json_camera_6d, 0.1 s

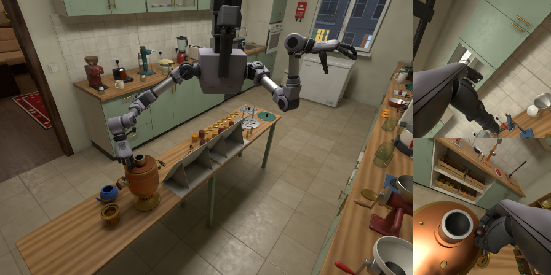R -405 143 1177, -5 82 56, 48 51 -71, 18, tips 15 32 124, 22 67 125, 5 64 124, -11 40 61, -27 37 55. L 578 -319 967, 67 71 23, -59 31 75, 96, tips 15 12 123, 26 -105 124, 5 -106 125, -16 -106 122, -40 -102 103. Base. Camera 1117, 4 -83 -55
{"right": {"position": [-0.405, 0.143, 1.177], "rotation": [0.877, -0.238, 0.417, 0.478, 0.514, -0.712], "gripper": 0.018, "thumb": [0.015, 0.032, 0.124], "index": [0.022, 0.067, 0.125], "middle": [0.005, 0.064, 0.124], "ring": [-0.011, 0.040, 0.061], "little": [-0.027, 0.037, 0.055]}, "left": {"position": [0.578, -0.319, 0.967], "rotation": [-0.463, 0.631, -0.623, -0.586, 0.310, 0.749], "gripper": 0.096, "thumb": [0.015, 0.012, 0.123], "index": [0.026, -0.105, 0.124], "middle": [0.005, -0.106, 0.125], "ring": [-0.016, -0.106, 0.122], "little": [-0.040, -0.102, 0.103]}, "base": [0.000, 0.000, 0.000]}

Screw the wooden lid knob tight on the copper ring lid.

{"right": {"position": [-0.403, 0.144, 1.176], "rotation": [0.994, -0.021, 0.103, 0.098, 0.554, -0.827], "gripper": 0.003, "thumb": [0.016, 0.044, 0.120], "index": [0.021, 0.060, 0.124], "middle": [0.005, 0.059, 0.123], "ring": [-0.011, 0.041, 0.058], "little": [-0.027, 0.038, 0.053]}, "left": {"position": [0.578, -0.319, 0.966], "rotation": [-0.462, 0.631, -0.623, -0.585, 0.311, 0.749], "gripper": 0.096, "thumb": [0.015, 0.012, 0.123], "index": [0.026, -0.105, 0.124], "middle": [0.005, -0.106, 0.125], "ring": [-0.016, -0.106, 0.122], "little": [-0.040, -0.102, 0.103]}, "base": [0.000, 0.000, 0.000]}
